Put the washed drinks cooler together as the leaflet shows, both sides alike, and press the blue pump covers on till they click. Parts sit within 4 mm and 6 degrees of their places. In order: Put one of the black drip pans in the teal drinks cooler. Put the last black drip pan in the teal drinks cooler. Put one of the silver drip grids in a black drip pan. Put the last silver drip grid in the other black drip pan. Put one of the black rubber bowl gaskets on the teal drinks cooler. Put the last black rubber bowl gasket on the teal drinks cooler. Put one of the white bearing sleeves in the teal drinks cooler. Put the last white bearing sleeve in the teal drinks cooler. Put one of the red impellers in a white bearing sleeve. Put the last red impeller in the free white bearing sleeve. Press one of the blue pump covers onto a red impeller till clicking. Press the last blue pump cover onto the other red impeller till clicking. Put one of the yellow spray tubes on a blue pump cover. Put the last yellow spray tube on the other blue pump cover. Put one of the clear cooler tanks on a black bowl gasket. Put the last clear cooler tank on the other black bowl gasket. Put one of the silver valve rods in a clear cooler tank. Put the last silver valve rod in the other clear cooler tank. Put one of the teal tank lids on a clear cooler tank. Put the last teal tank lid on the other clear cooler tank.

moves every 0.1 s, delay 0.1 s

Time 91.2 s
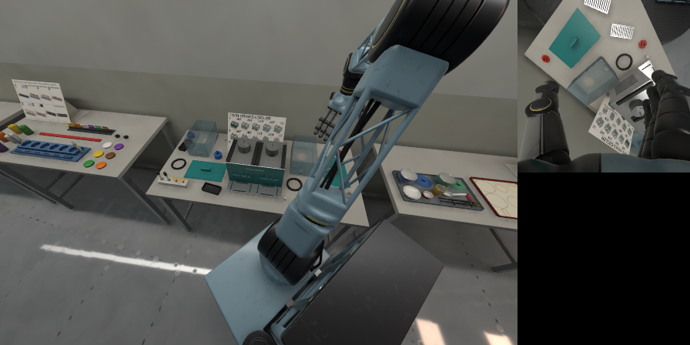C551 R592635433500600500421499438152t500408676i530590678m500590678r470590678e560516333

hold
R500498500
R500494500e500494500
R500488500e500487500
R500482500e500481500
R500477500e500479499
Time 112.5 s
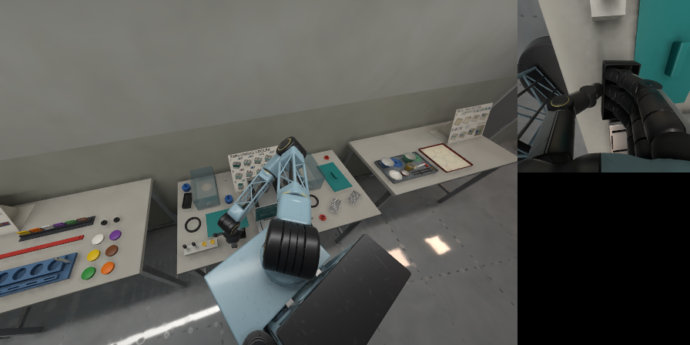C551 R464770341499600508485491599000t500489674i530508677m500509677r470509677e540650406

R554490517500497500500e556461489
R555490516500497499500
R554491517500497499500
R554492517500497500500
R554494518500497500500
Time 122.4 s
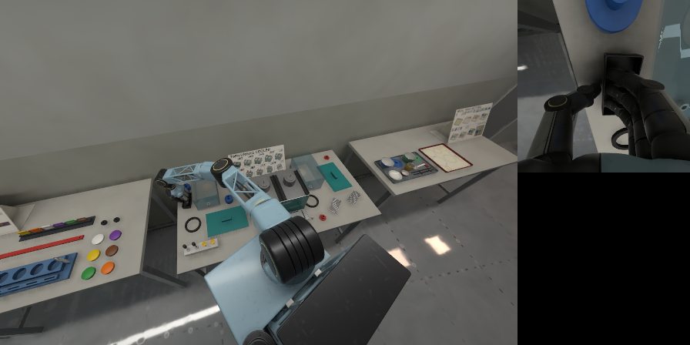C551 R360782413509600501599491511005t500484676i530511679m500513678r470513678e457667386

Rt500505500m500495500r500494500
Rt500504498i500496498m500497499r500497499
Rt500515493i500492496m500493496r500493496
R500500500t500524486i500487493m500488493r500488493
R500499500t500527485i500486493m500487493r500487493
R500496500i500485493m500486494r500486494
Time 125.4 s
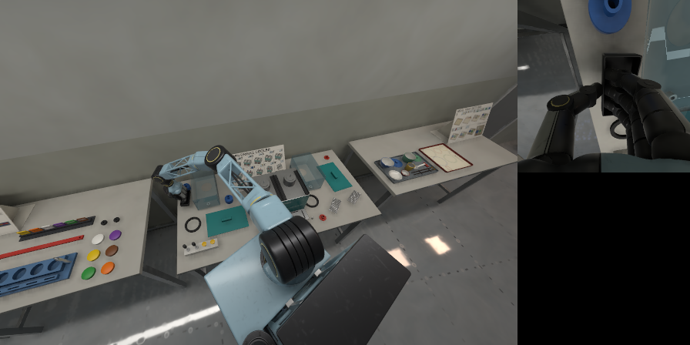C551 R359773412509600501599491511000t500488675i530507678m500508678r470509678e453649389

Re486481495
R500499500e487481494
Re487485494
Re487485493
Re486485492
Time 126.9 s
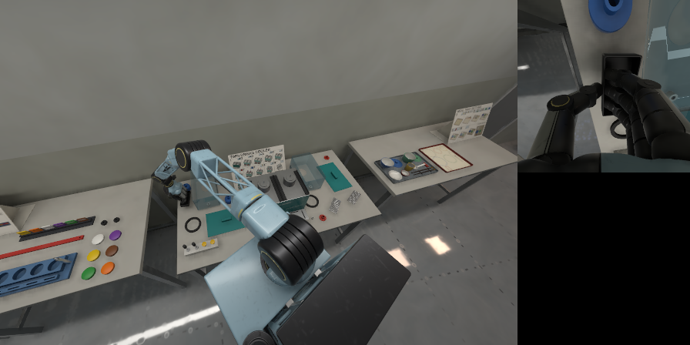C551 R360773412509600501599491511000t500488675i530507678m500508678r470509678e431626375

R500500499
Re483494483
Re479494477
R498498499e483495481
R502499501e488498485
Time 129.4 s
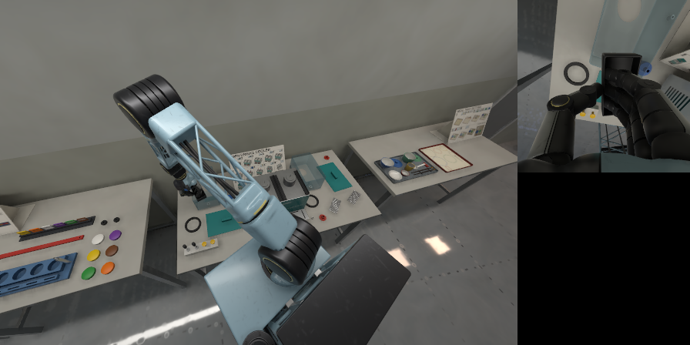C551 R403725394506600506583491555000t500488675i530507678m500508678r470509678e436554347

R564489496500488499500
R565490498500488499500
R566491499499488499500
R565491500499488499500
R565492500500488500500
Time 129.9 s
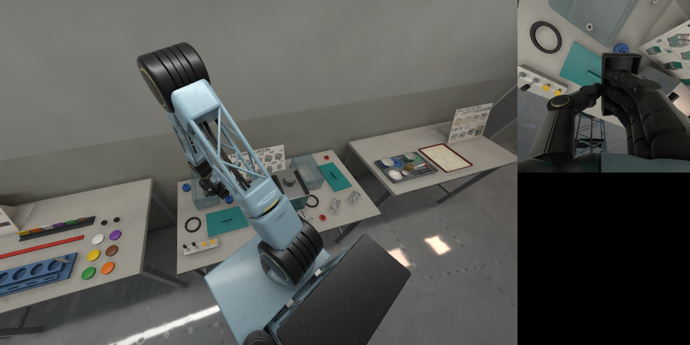C551 R438719392506600507568491573000t500488675i530507678m500508678r470509678e454541353

R564492500500488500500
R565492501500488499500
R565492501499487499500
R565492499499487499500
R566493498500488499500
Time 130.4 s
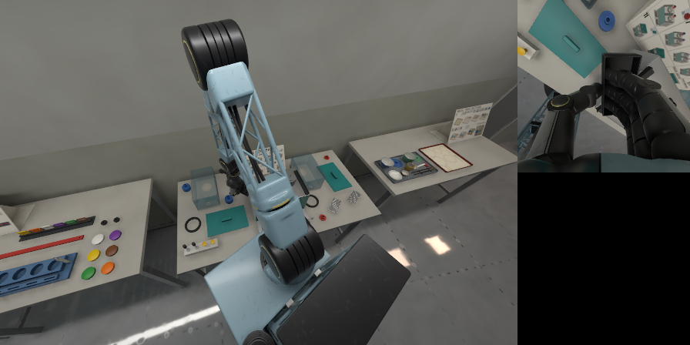C551 R473715392504600508548491587000t500488675i530507678m500508678r470509678e478533360

R565495495500488499500
R564496492500488499500
R564497489500488500500
R564498486500488500500
R564501484500489499500
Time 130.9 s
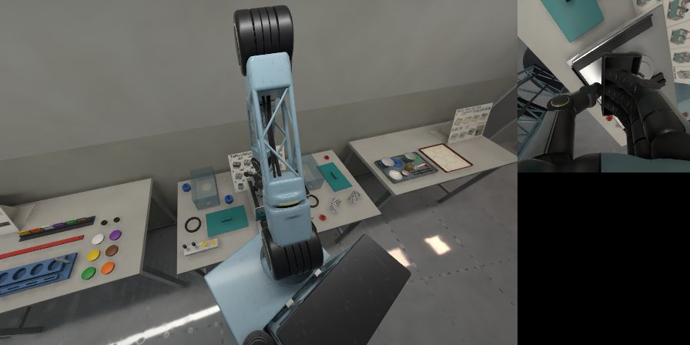C551 R508712388502600509527491596000t500488675i530507678m500508678r470509678e503528364

R563504482500489499500e539504507
R561508480499488499500e536509511
R560512479499487500500e531515516
R556520479500487500500e524525525
R550528479500488499500e518537535
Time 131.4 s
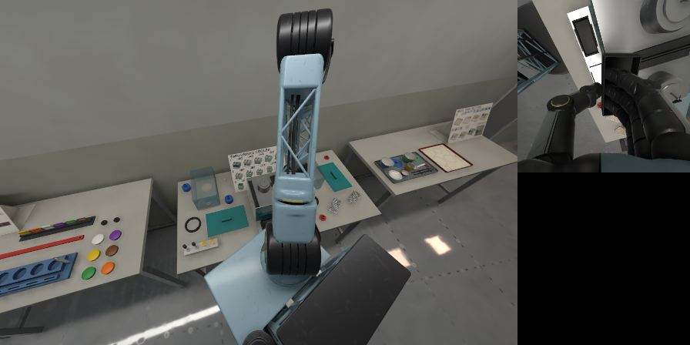C551 R542715378500600509503491600000t500488675i530507678m500508678r470509678e524532370

R541536483500489499500e518546540
R529542489500490499500e525550538
R520547493500491499500e531552533
R512550497500493499500e532554528
R505554501501495499500e532556525
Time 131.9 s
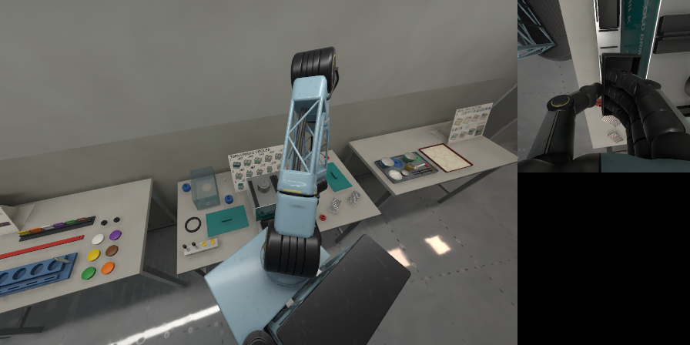C551 R561736370498600508483492598000t500488675i530507678m500508678r470509678e539556388

R501556506501496499500e532556520
R499556509500497499500e530555516
R498549509500498500500e517549514
R498539507
R498524504501499500500
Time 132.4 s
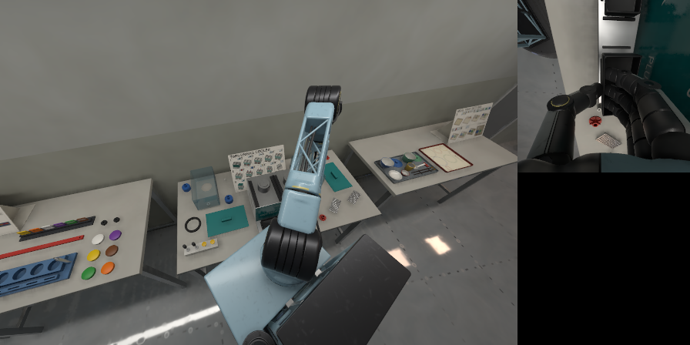C551 R562765373498600508475492597000t500488675i530507678m500508678r470509678e555585399

R499509501
hold
hold
hold
R500500500
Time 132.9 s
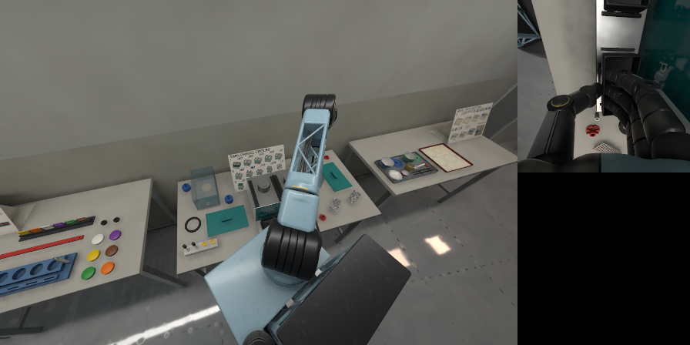C551 R562772374498600509475491596000t500488675i530507678m500508678r470509678e555592401

R500505500
R500510500
R500510500
R500508500
R500505500
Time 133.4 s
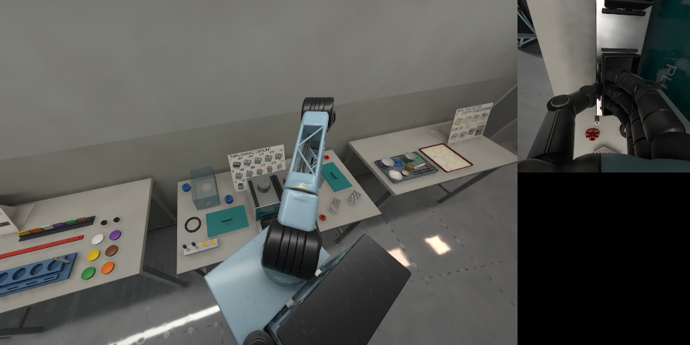C551 R562775374498600509475491596000t500488675i530507678m500508678r470509678e554595402

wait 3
Rt500513494i500493497m500493497r500492497
Rt500499500i500499500m500499500r500499500
Ri500501500m500501500r500501500
hold
Rt500500499i500501500m500501500r500501500
Rt500499500i500501500m500501500r500501500
Rt500495500i500505500m500505500r500505500
Rt500493501i500509500m500508500r500507500
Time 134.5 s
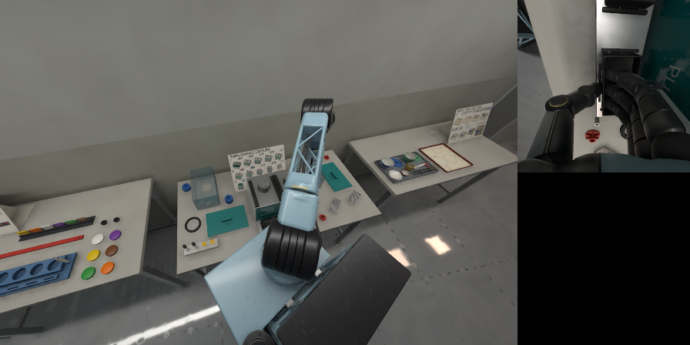C551 R562776374498600509475491596002t500486675i530509678m500510678r470511678e554597402

hold
Rt500497500i500505500m500504500r500503500
hold
hold
R500495500
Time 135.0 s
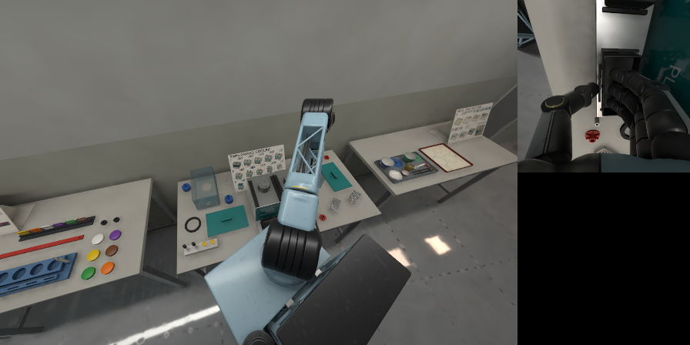C551 R562776374498600509475491596015t500480676i530518678m500518678r470517678e554597403

R500487499
R500482499
R500482500
R500487500
R500494500
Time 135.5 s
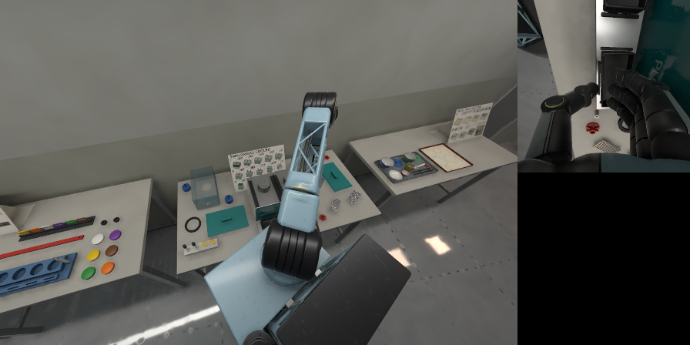C551 R562768374498600509474491596015t500480675i530518678m500518678r470517678e554588400

hold
hold
hold
R514498499500504500500t500496500i500504500m500504500r500504500
R530496498499508500500t500493500i500507500m500508500r500508500
R545495499499512500500t500490500i500510500m500511500r500511500
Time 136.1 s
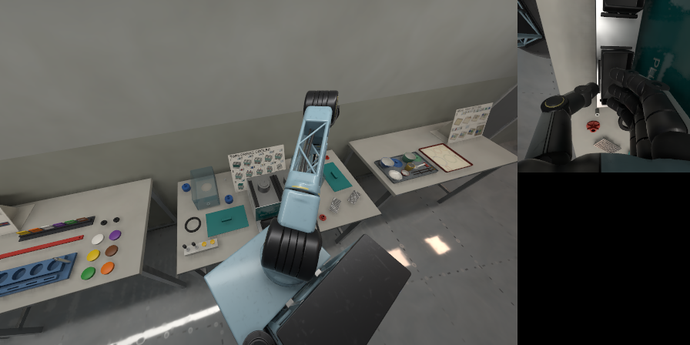C551 R565768374498600509477491597016t500479675i530519678m500518678r470518678e557587399

R552494502499514500500t500488500i500511500m500511500r500512500
R554493509498515500500t500488500i500512500m500512500r500512500
R554492515498516500500t500488500i500512500m500512500r500512500
R553492521498517500500t500488500i500512500m500512500r500512500
R551492526499517500500t500488500i500512500m500512500r500512500
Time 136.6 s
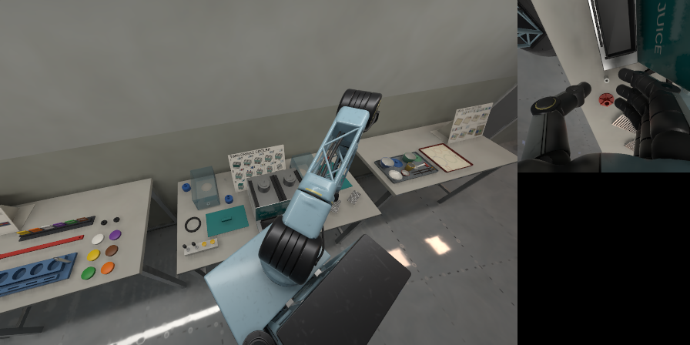C551 R591765377500600506503494600048t500464676i530535678m500535678r470535678e584580383

R549492530499516501500t500487500i500512500m500511500r500512500
R547493533499516501500t500487500i500512500m500512500r500511500
R547494534499517500500t500487500i500512500m500512500r500511500
R545497535499517500500t500487500i500512500m500512500r500512500
R542503534499515501500t500487500i500512500m500512500r500512500
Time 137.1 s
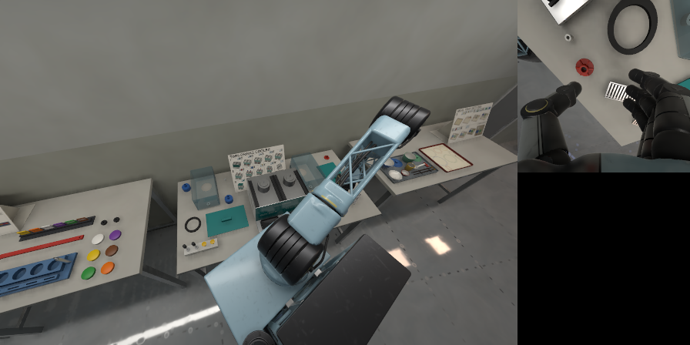C551 R618761393501600503534497594083t500446676i530552678m500552678r470552678e605579365

R539510529499513501500t500488500i500511500m500511500r500512500
R526518519500509500500t500488500i500511500m500511500r500511500
R511522510501504499500t500487500i500511500m500511500r500511500
R502515503501501499500t500489500i500510500m500510500r500510500
hold
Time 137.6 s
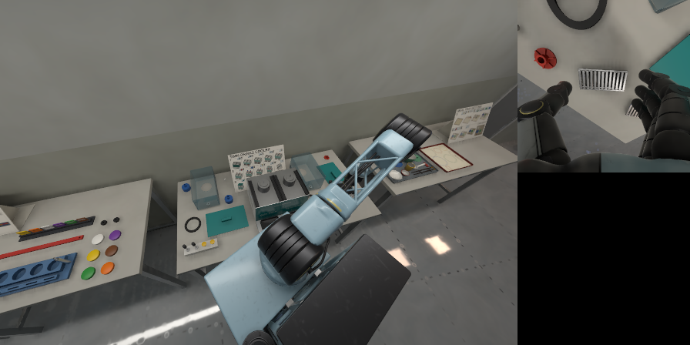C551 R634768406500600500552500585121t500427676i530571679m500571679r470571679e613594363

Ri500504499
hold
R499500500
hold
hold
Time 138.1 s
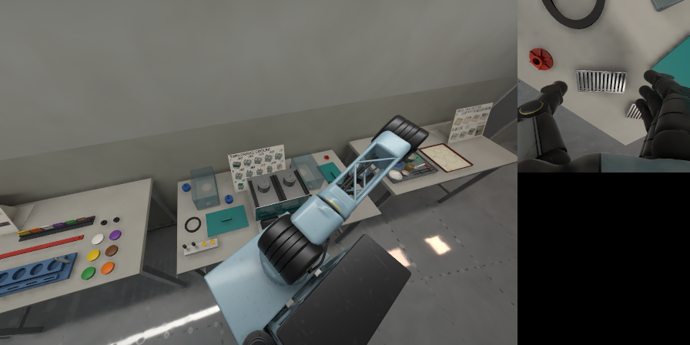C551 R634769406500600501552499585131t500422676i530577678m500576679r470576679e612594363

hold
hold
R499510500
R499521500
R498527499
R500525500500501499500
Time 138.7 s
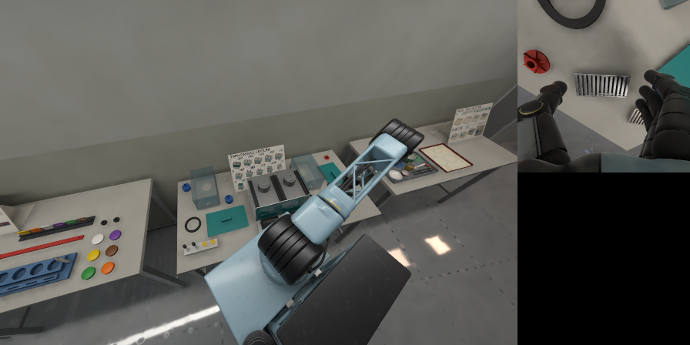C551 R634775406500600501552499585131t500422676i530577678m500576679r470576679e613598364

R499522499
R500516500
R500509500
R500503499
hold
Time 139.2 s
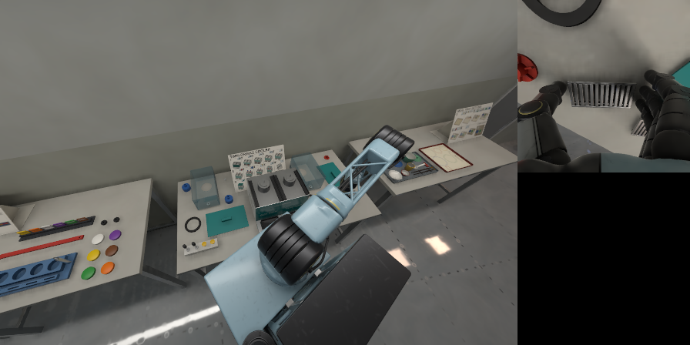C551 R634783406500600500553500585132t500421676i530577678m500576678r470576679e612606367

R500503499r500500499
Rt500504500i500498500
R500502499t500507500i500494500m500496499r500496499
R500501499t500510500i500491500m500492500r500493500
Rt500513501i500489500m500489500r500490500
Ri500494500m500489500r500494500
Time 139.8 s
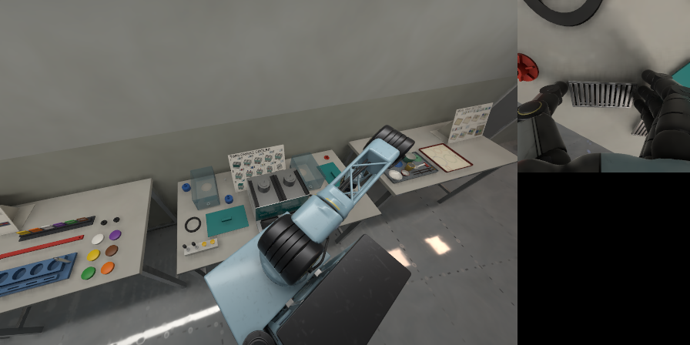C551 R634783406500600500553500585123t500425675i530570678m500571678r470571678e612606367

Rt500509501i500494500m500495500r500494500
R499501501t500498501i500499501m500500501r500498501
Rt500501502i500497501m500499501r500497501
Rt500505502i500497501m500496501r500495501
Rt500508501m500495500
R500501500t500509501i500496500m500494500r500494500
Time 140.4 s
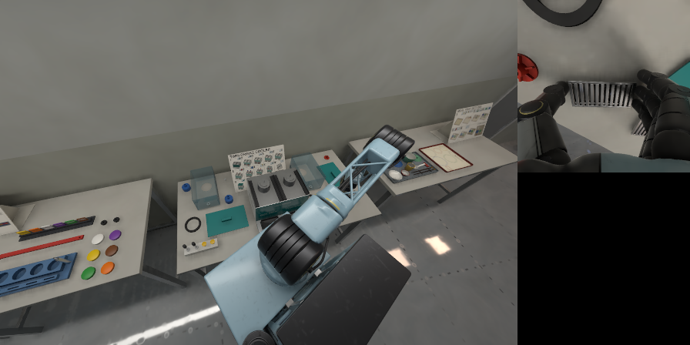C551 R634782406501600500553499585117t500427676i530564678m500567678r470567678e612606367

R500499500t500510501i500495500r500494500
R500492500m500494500r500493500
R500485500i500496500
R500483500
R499485499
R500492499
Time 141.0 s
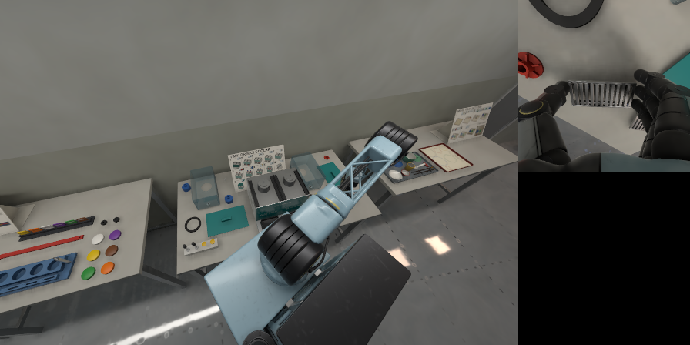C551 R634777406501600501553499585116t500427676i530559678m500566678r470566678e612600366

hold
R500499500
R500499500
R498499498500499500500
R489496491500492500500
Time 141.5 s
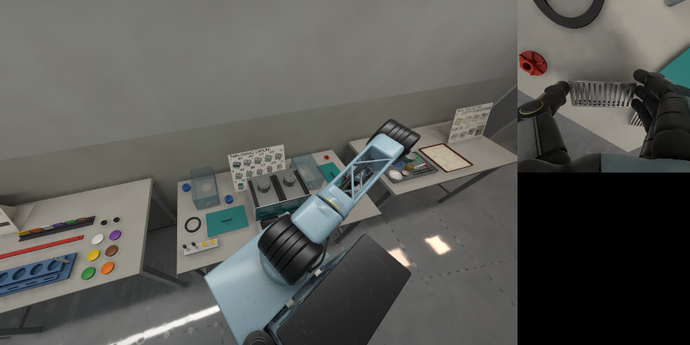C551 R634776406501600501553499585116t500427676i530558678m500566678r470566678e612599366

R479493482500484500500
R468490474499477499500
R461489468499473499500
R458489466499471500500
R458489464499471500500
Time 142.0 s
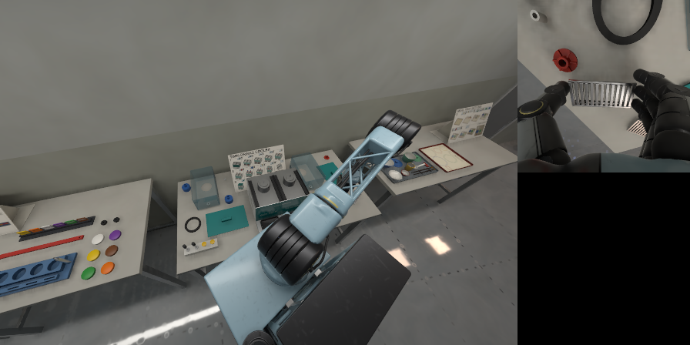C551 R621772395502600501523499597116t500427676i530558678m500566678r470566678e607590368

R458490464499471500500
R456491465499471500500
R455492467500471499500e452492534
R455492469500471499500e451497533
R454492474499471499500e455498528
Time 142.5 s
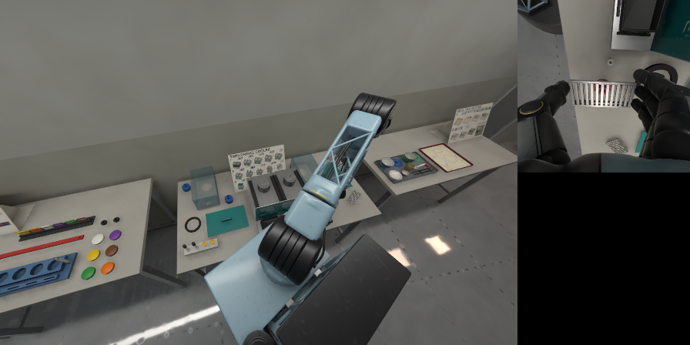C551 R598767377501600502468498595116t500427676i530558678m500566678r470566678e587582382

R452493479499470499500e456500525
R450494483499470499500e457502522
R448494487500471499500e457503520
R447495490500471500500e457503518
R446495492500471500500e458503515
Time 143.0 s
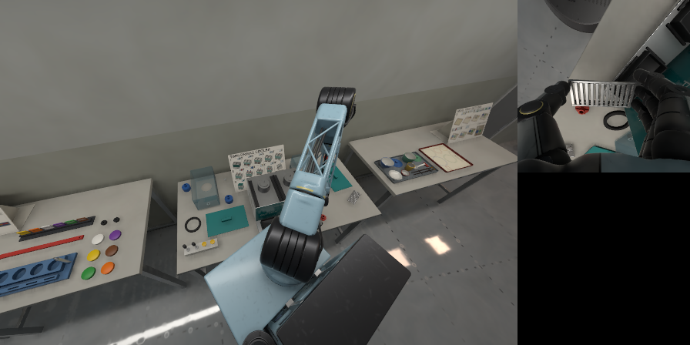C551 R571763366501600503422499563116t500427676i530558678m500566678r470566678e563582395

R445495494500471499500e458501513
R445494496500470499500e458500510
R444495499500470500500e460498508
R443496501500471501500e463499505
R444502503501472501500e464504506
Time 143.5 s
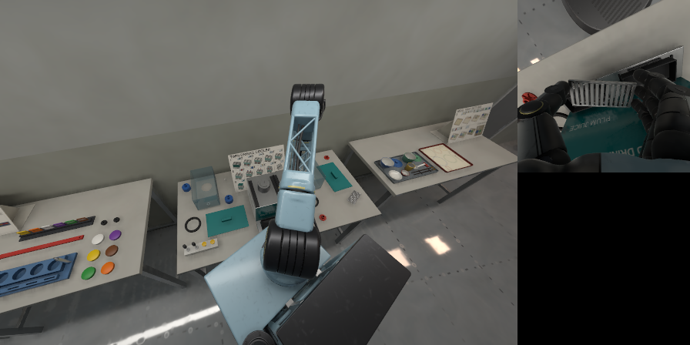C551 R542760363500600504401500512116t500427676i530558678m500566678r470566678e539583402

R448510504501475500500e466514507
R463519504500483500500e474523508
R481523504500491501500e484526508
R493515502500496501500e495517505
Rt500508501m500493501
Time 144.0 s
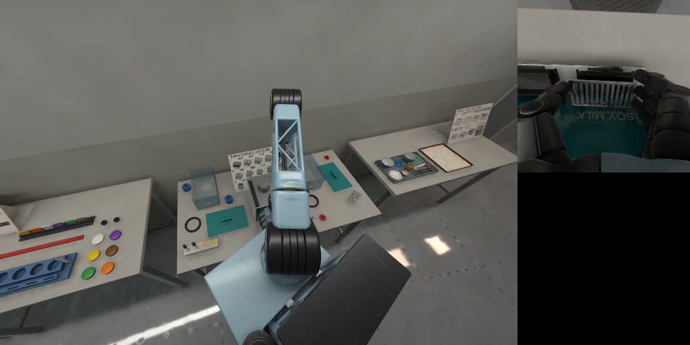C551 R520767365498600504404500474116t500427676i530558678m500566678r470566678e522590406

R500500500
hold
hold
R500499500
hold
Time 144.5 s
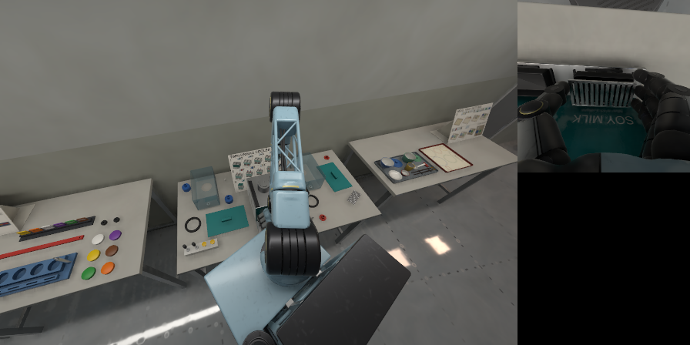C551 R519769365498600504404499473116t500427676i530558678m500566678r470566678e522592407

R499504499
R498508499
R499509499
R500508499500501500500
R500505499
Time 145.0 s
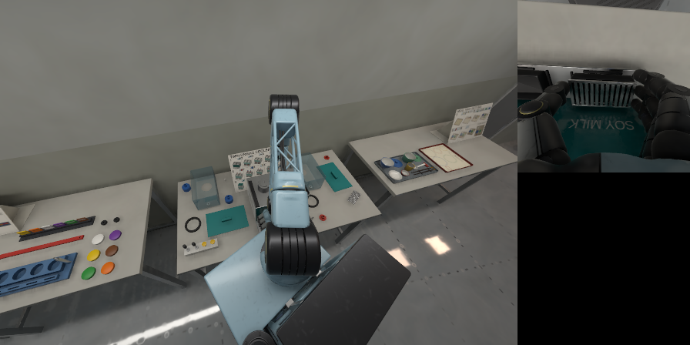C551 R518772365498600504404499473116t500427676i530558678m500566678r470566678e522595407

hold
hold
Rt500504500m500497500r500497500
Rt500501500m500500501r500500501
Rt500499500i500501500m500501500r500501500
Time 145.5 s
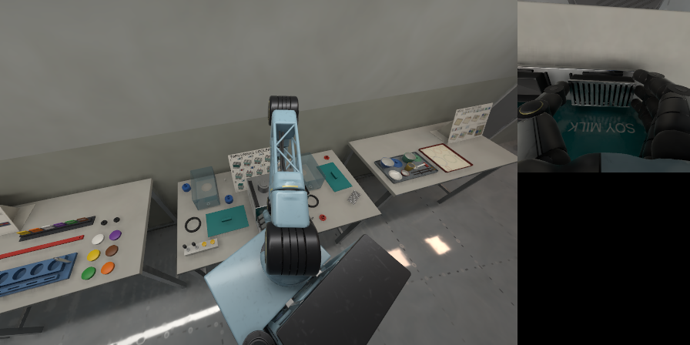C551 R518773365498600504404499473116t500427676i530558678m500566678r470566678e521597408

Rr500501500
Rt500499500i500502500m500501500r500501500
Rt500499500i500502500r500501500
Rt500495500i500506500m500505500r500505500
Rt500494500i500512500m500508500r500507500
Ri500516500m500508500r500508500
Rt500499500
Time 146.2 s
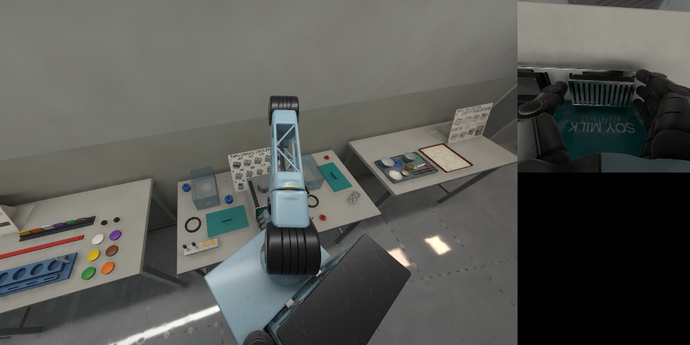C551 R518773365498600504404499474127t500422676i530565678m500572678r470572678e521597408

hold
hold
hold
hold
R501492500
R503478500
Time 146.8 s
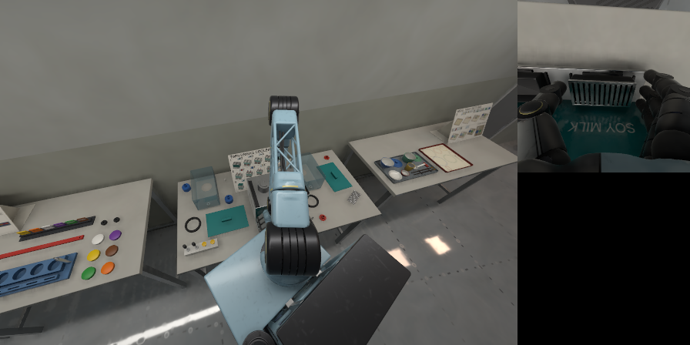C551 R518773365498600504404499474133t500421676i530576678m500577678r470576678e522597408

R514469500500505500500e520465489
R533469499500513500500t500501500e547465485
R550477500500520500500e556472484
R558488501499524500500e548482486
R560497501499525500500e540491489
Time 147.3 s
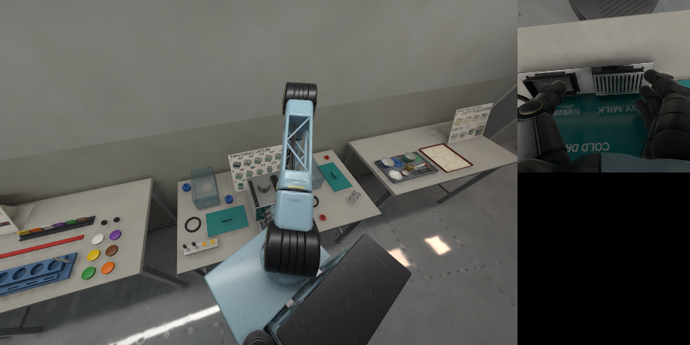C551 R531759365499600505400499491132t500421676i530577678m500577678r470576678e537581402

R561500502500525500500e536495490
R559501503500524500500e536496488
R555500503499523500500e544494482
R552500505499522500500
R552499507500522500500
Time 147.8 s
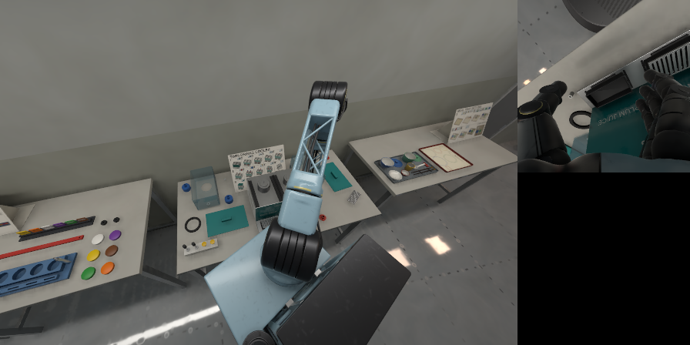C551 R566758366501600503408499540132t500422676i530577678m500577678r470576678e566576391

R553499509500523500500e545492473
R554499514500525500500
R555499519499526500500
R557499523500526500500
R556500526500526500500
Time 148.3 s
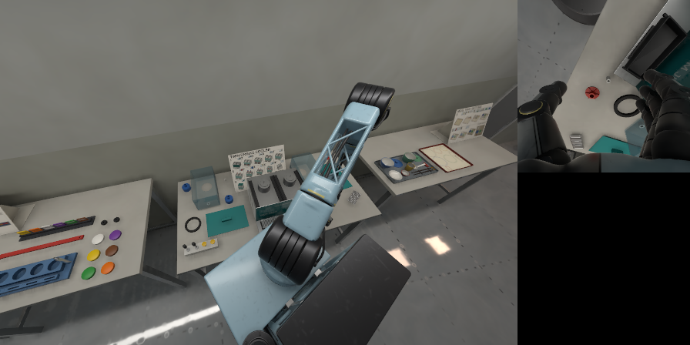C551 R592758372502600502432500574132t500422676i530577678m500577678r470576678e586573378

R553500529500527501500
R552500531500526501500
R553500532501526500500
R552501532501526500500
R552501532500526500500
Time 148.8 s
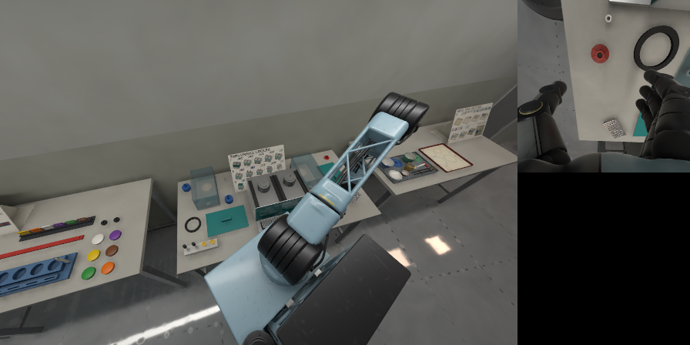C551 R621758389502600501476500597132t500422676i530577678m500577678r470576678e602577366

R552500532501526500500
R551500532501526500500
R552499531501526500500
R552500532501526500500
R551501532501526500500
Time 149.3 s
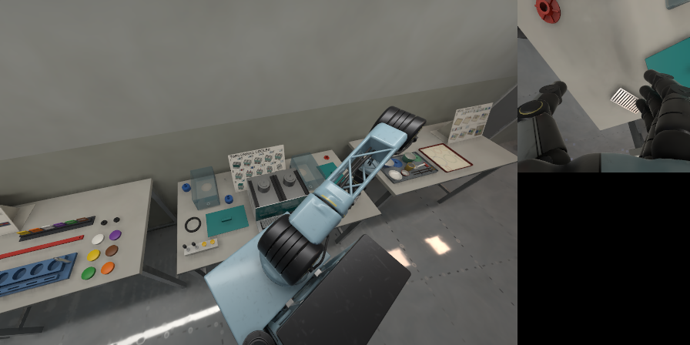C551 R650759406501600500526500597132t500422676i530577678m500577678r470576678e608588366

R548507529501524499500
R544515526501522499500
R534521520501517499500
R521524513501510499500
R510518506501505499500
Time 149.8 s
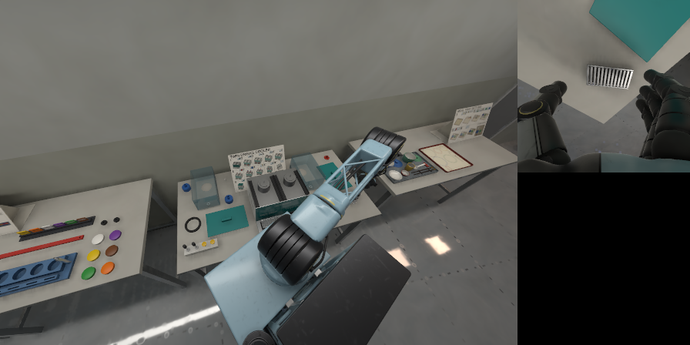C551 R674764420500600500564500577132t500422676i530577678m500577678r470577678e610612370

R502509502
hold
hold
R501499500
hold
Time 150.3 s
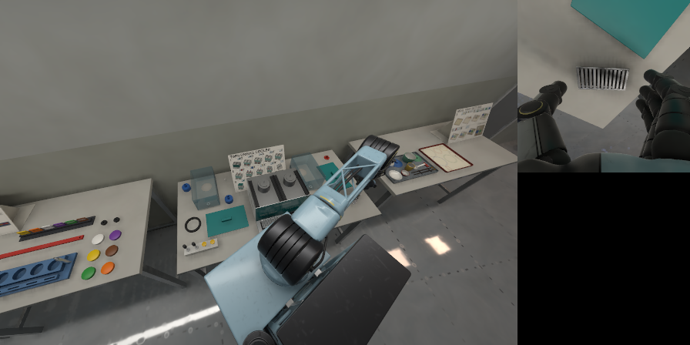C551 R677769422500600500568499574132t500422676i530577678m500577678r470577678e611619371

hold
hold
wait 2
R499510500
R498520500
R498526499
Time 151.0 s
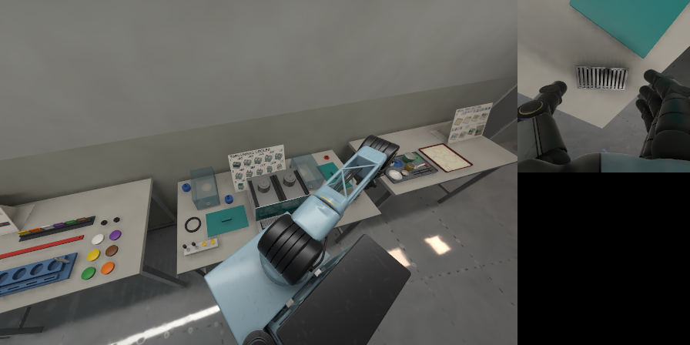C551 R677770422501600501568499574132t500422676i530577678m500577678r470577678e611620371

R499526500
R499522500
R499516500
R500508500
R500502500
